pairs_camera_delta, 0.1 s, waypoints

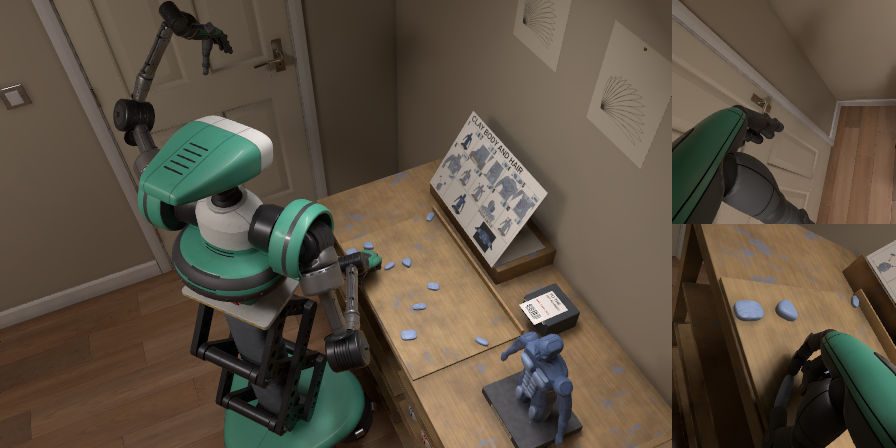R 94 164 2025, 9 66 74, 41 -70 58, 22, tips 17 21 106, 17 72 107, 7 44 67, -10 41 60, -22 41 55. L -349 -481 1828, 9 67 74, -47 68 -56, 96, tips 15 12 123, 21 -106 124, 4 -106 125, -13 -107 122, -28 -104 102. Base. Camera 1633, -9 -67 -74

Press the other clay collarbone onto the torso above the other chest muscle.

R: position x=+27 y=-11 z=-23 rotation rx=+6.9 ry=-0.2 rz=+4.7 grip=-14 thumb thumb_x=+0 thumb_y=+3 thumb_z=-1 index index_x=+1 index_y=-4 index_z=-1 middle middle_x=+0 middle_y=+1 middle_z=-2 ring ring_x=-1 ring_y=+1 ring_z=-1 little little_x=+0 little_y=+0 little_z=-1 | L: position x=+0 y=+0 z=+0 rotation rx=+0.1 ry=+0.0 rz=+0.0 | base forward=+0 left=+0 turn_left=+0.0
